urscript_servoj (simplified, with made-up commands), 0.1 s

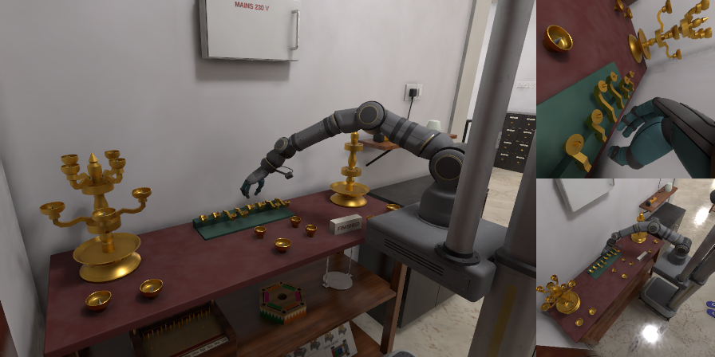R joints -11 62 22 62 17 26 -91, 607 313 94, 39 -3 -92, 6 100 -1, 22, tips 12 22 104, 20 56 105, 6 57 105. Torso joints 561. Base. Camera -350 845 523, 80 -51 -32, -53 -85 1
servoj([-0.2006, 1.0737, 0.3905, 1.0820, 0.2995, 0.4624, -1.5877])
rq_move(185)
set_thumb([0.012, 0.022, 0.104])
set_index([0.020, 0.056, 0.105])
set_middle([0.006, 0.057, 0.105])
set_torso([0.561])
set_base([0.000, 0.000, 0.0000])

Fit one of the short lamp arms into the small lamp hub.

servoj([-0.2166, 1.1650, 0.4217, 1.0002, 0.2827, 0.4731, -1.6519])
set_thumb([0.013, 0.022, 0.104])
set_index([0.020, 0.057, 0.105])
